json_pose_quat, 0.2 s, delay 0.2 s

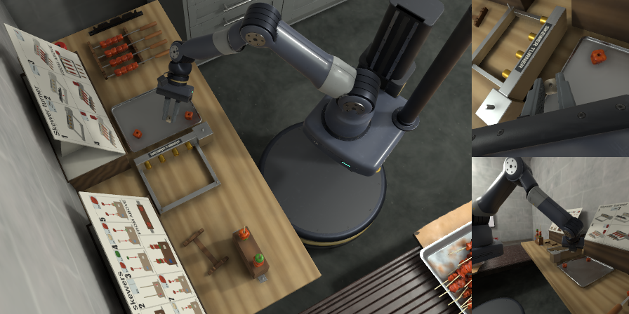R 409 -467 97, 68 24 -69, 34 -94 0, 20. Base. Camera 904 178 1621, -31 -23 -92, -62 78 2
{"arm": {"position": [0.409, -0.467, 0.097], "rotation": [0.066, -0.905, -0.159, -0.390], "gripper": 0.020}, "base": [0.000, 0.000, 0.000]}

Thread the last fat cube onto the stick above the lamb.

{"arm": {"position": [0.429, -0.399, 0.162], "rotation": [0.031, -0.907, -0.090, -0.410], "gripper": 0.014}}
